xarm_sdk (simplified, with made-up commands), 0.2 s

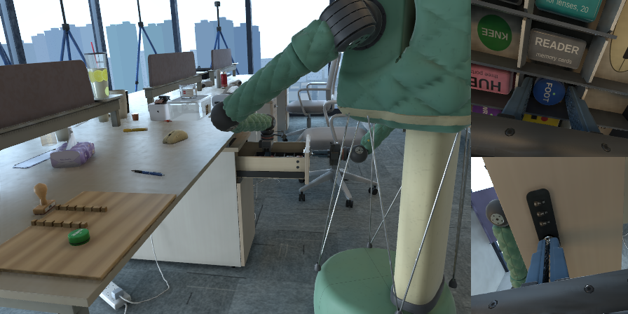R 450 -251 605, 87 49 0, 0 0 -100, 4. L 673 -158 552, 0 0 -100, -48 88 0, 47. Base. Camera -412 1295 1140, 64 -71 -29, -75 -66 -5
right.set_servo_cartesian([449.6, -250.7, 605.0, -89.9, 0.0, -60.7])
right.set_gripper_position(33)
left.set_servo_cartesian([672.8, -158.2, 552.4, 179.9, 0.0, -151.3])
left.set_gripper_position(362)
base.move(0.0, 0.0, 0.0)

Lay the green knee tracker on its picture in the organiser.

right.set_servo_cartesian([449.6, -251.6, 604.5, -89.9, 0.1, -60.9])
right.set_gripper_position(1)
left.set_servo_cartesian([672.8, -156.2, 587.0, 180.0, 0.0, -151.3])
